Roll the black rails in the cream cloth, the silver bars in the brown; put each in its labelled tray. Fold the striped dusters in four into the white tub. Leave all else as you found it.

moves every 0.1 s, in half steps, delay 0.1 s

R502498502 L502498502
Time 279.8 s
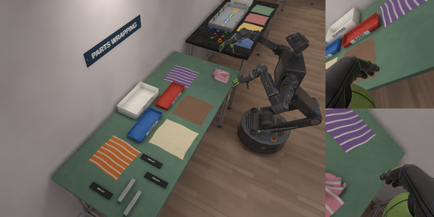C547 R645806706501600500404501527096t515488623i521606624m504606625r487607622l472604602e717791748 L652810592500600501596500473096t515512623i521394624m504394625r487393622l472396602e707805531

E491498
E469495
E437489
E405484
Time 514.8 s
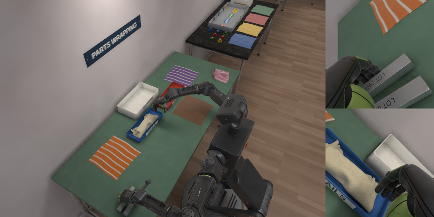C547 R491821536500600500407500537058t508499624i521572625m504572625r487572622l472570610e581790562 L450850382500600500587500450072t515496624i521408625m504409625r488409622l472407607e531777331

Lt500499500i500505500m500499500r500505500
Li500506500m500498500r500505500l500505500
Lt500499500i500501500m500501500r500503500l500501501
Lt501488500i500504500m500504500l500496500
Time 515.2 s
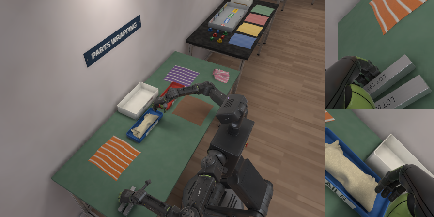C547 R491821536500600500407500536058t508499624i521572625m504572625r487572622l472570610e581790562 L450850382500600500587500450067t515493624i521413625m504410625r488415622l472418609e531777331

Lt502472497i500512500m500508500r500501500l500496500
Lt503459491i499520498m500512499
Lt502465490i499521497m500510499
Lt503467487i499529493m500515497r500504500l500503500
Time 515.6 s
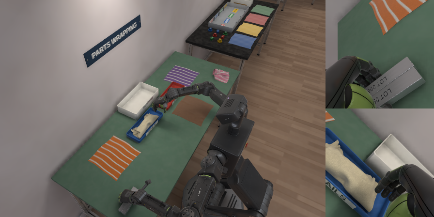C547 R491821536500600500407500536058t508499624i521572625m504572625r487572622l472570610e581790562 L450850382500600500587500450043t516476623i521419626m504417625r488417622l472415609e531777331

Lt503467488i500530493r500509500l500509500
Lt503466487i500531493m501516497r500510500l500509500
Lm501514497r500505499
Lt503463485i499528493r500505499
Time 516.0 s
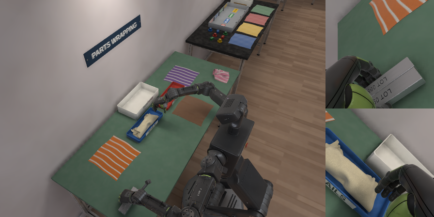C547 R491821536500600500407500537058t508499624i521572625m504572625r487572622l472570610e581790562 L449850382500600500587500450041t516477624i521421625m504421625r487421622l472423609e531777331

Lr500505499
Lr500504499
hold
hold
Ll501502500
hold
Lt502463485
hold
L503496501500500500500l500501500
hold
Lr501504500
hold
hold
hold
hold
Lr500505499
hold
hold
hold
hold
hold
hold
hold
Lt501463485
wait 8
R503498501500498500500t507505501i500499500m500499500l500504500 L503494501
Rt507513501 L503492501
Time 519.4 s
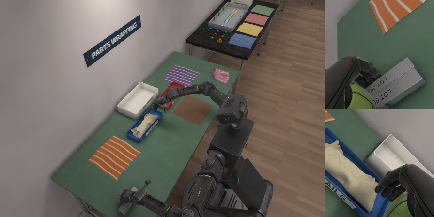C547 R491821536500600500407500536058t508499624i521572625m504572625r487572622l472570610e581790562 L450850382500600500587500450041t515478624i521421625m504421625r488421622l472424609e531777331

R505498504500496500500t506513501 L503486501
R508498505500496500500t502513500 L502478503
R510498508500494500500t501513500 L504470507t502462485
R511498510500490500500t501511499i500495499m500497499 L505466511
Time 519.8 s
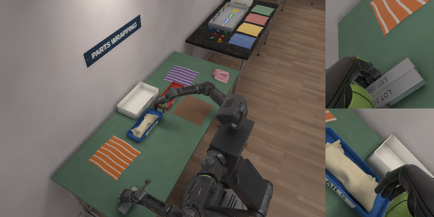C547 R491821536500600500406500534043t515514625i521571625m504571625r487572622l472574610e581790563 L450847383500600500587500450041t515478624i521421625m504421625r488421622l472424609e531777331

R513498513500488500500t500505500i500500501m500500499 L506462522
R516498518500486500500t500510498i500496499m500498499e522494513 L511458533499502503500
R518498522500486500500t499501500i500503500m500502500 L513462541
R518498522499486503500i500502500m500501501 L513472544500500500500
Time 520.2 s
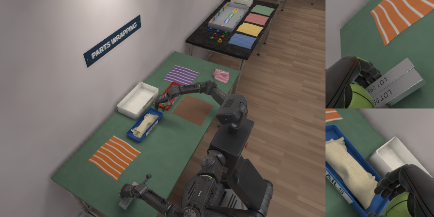C547 R494821540500600500403500524029t515525624i521569625m504570624r487572622l472574610e585790565 L451840388499600500586500449041t515478624i521421625m504421625r488421622l473424609e532776330

R516498518499484503500 L515484547
R514498519500484500500 L515492547
R514498519500484500500t500499500 L515494547
R514498519500484500500 L516494549
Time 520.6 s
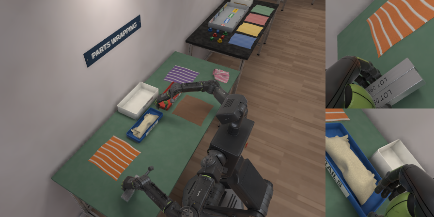C547 R497822544500600500401500513034t515523624i521572625m504571625r487572622l472574610e590790567 L454838398500600500586500450041t515478624i521421625m504421625r488421622l473424609e529779332

R514498519500484500500 L518494552
R514500519500484500500 L517494555
R514500519500484500500 L519496559500502500500
R514500519500484500500 L520496560
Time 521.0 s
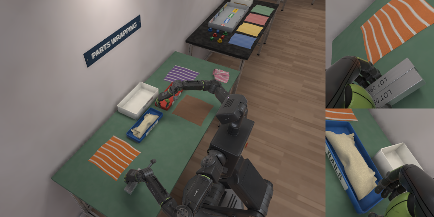C547 R499822548500600500400500500034t515522624i521572625m504571625r487572622l472574610e594791569 L457838410500600500586500449041t515478624i521421625m504421625r488421622l473424609e523783335

R513500518498484501500 L521494562l500501500
R513500518498484501500 L521494562
R514500519500484500500 L523494565e460524534
R514502519500484500500 L523494568
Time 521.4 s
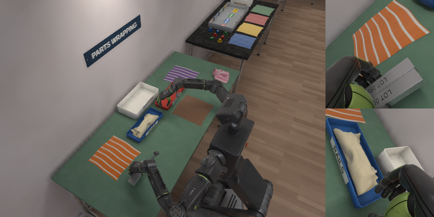C547 R502822552500600500401500488034t515522624i521572625m504571625r487572622l472574610e597792570 L461838424501600500586499449041t515478624i521421625m504421625r488421622l472424609e516789340

R514502519500484500500 L523494573
R514502519500484500500 L524494574
R514502519500484500500 L525494576501502502500
R514502519500484500500 L529494578
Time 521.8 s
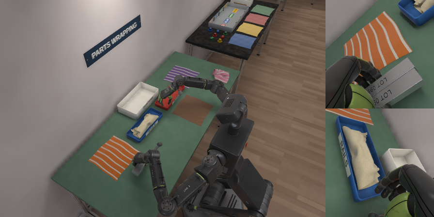C547 R504823556500600500403500475034t515522624i521572625m504571625r487572622l472574610e599793571 L466838440500600500586500449041t515478624i521421625m504421625r488421622l472424609e506795350

R513502518500484500500 L530496580
R513502518500484500500 L528494584
R513504518500484500500 L529494586
R513504518500484500500 L531496589
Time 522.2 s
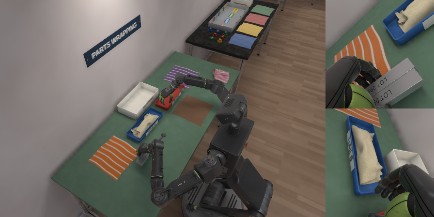C547 R507824561500600500407500463034t515522624i521572625m504571625r487572622l472574610e601794571 L472838458500600500585500448041t515478624i521421625m504421625r488421622l472424609e497802366

R513502518500484500500 L532496591
R513502518501484502500 L533496592e478510602
R513504518501484502500 L532494595e484504604
R512504516500484500500 L531494593e490504600
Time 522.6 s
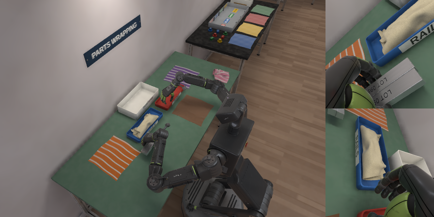C547 R509826565500600500412500452034t515522624i521572625m504571625r487572622l472574610e601794571 L478838478500600499585500448041t515478624i521422625m504421625r488421622l472424609e491806387

R510502513500488500500 L527494575
R507500507500492500500 L520494551
L510494524
hold
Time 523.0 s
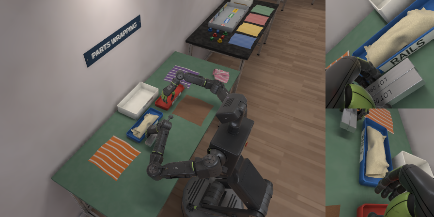C547 R511827568500600500417499445034t515522624i521572625m504571625r487572622l472574610e601795571 L483838494500600499585500448041t515478624i521421625m504421625r488421622l472424609e490807406

hold
hold
R502498499
hold
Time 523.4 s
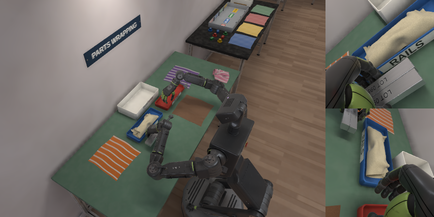C547 R511827568500600500416500445034t515522624i521572625m504571625r487572622l472574610e601795571 L483838494500600500585500448041t515478624i521421625m504421625r488421622l472424609e490807406

hold
B499498500
B499496500
R503496498500498500500 B499495500
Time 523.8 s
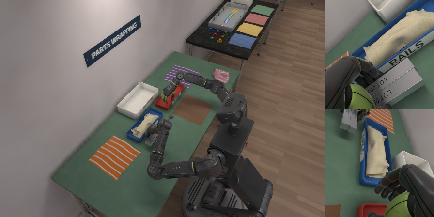C547 R511827568500600500416500445034t515522624i521572625m504571625r487572622l472574610e601795571 L484838494500600500585500448041t515478624i521421625m504421625r488421622l472424609e490807407

B498494500
R501498497500500500500 B497493500
Ll499501500 B497492500
L503494498t503462485 B497491500
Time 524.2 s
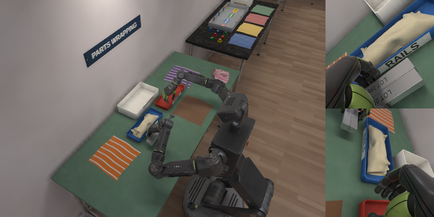C547 R513827570500600500417500445034t515522624i521572625m504571625r487572622l472574610e603795573 L486838496500600500585500448041t515478624i521421625m504421625r488421622l472424609e492807408

B497491500
Ll500501500 B497491500
B497490500
B497490500
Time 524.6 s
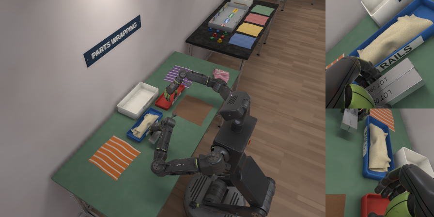C547 R517827573500600500417500445034t515522624i521572625m504571625r487572622l472574610e607795576 L490838499500600500585500448041t515478624i521421625m504421625r488421622l472425609e496807412

Lm500512497 B497491500
Ll501501500 B497491500
B498492500
B498493500
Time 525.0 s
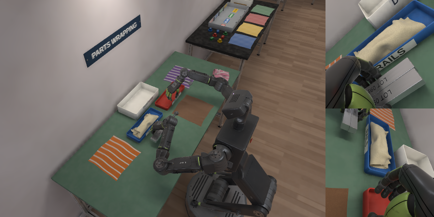C547 R520827575500600500417500445034t515522624i521572625m504571625r487572622l472574610e609795578 L493838502500600500585500448041t515478624i521421625m504421625r488421622l472425609e499807414

B498494500
B498495501
Ll500501500 B499496500
hold
